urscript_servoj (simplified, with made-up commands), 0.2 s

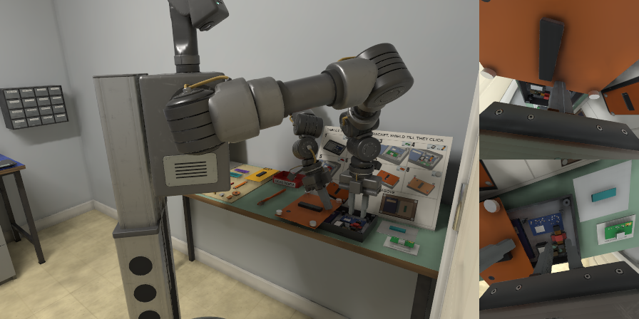R joints 103 -1 -127 87 -53 14 -44, 530 -41 862, 0 0 -100, 68 -73 0, 25. L joints 86 20 -108 117 -54 -31 131, 475 48 844, 30 -32 -90, 73 68 0, 0. Torso joints 721. Base. Camera 83 -805 1299, 11 95 -30, 99 -13 -4
right: servoj([1.7941, -0.0261, -2.2170, 1.5185, -0.9287, 0.2506, -0.7672])
right: rq_move(197)
left: servoj([1.5044, 0.3535, -1.8925, 2.0377, -0.9400, -0.5365, 2.2839])
left: rq_move(255)
set_torso([0.721])
set_base([0.000, 0.000, 0.0000])

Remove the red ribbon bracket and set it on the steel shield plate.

right: servoj([1.7905, -0.0271, -2.2179, 1.5127, -0.9289, 0.2528, -0.7656])
left: servoj([1.4965, 0.3518, -1.8959, 2.0276, -0.9361, -0.5321, 2.2757])
set_base([0.000, 0.000, -0.0002])
